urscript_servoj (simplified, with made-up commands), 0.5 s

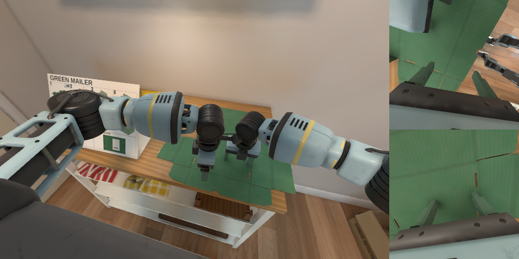R joints 98 15 -95 78 76 -77 64, 545 -54 16, 10 0 -99, 1 -100 0, 80. L joints 103 23 -94 101 81 -85 -4, 453 60 72, 3 1 -100, -99 -12 -3, 91. Torso joints 461. Base. Head 15 44. Camera 156 21 532, 70 19 -69, 26 -97 0
right: servoj([1.7144, 0.2696, -1.6632, 1.3573, 1.3210, -1.3433, 1.1176])
right: rq_move(70)
left: servoj([1.7934, 0.3951, -1.6353, 1.7645, 1.4072, -1.4891, -0.0714])
left: rq_move(45)
set_torso([0.461])
set_base([0.000, 0.000, 0.0000])
set_head([0.2623, 0.7689])

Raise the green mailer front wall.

right: servoj([1.6923, 0.2720, -1.6688, 1.3468, 1.3124, -1.3127, 1.1128])
left: servoj([1.7147, 0.3318, -1.7185, 1.7471, 1.2992, -1.4016, -0.1460])
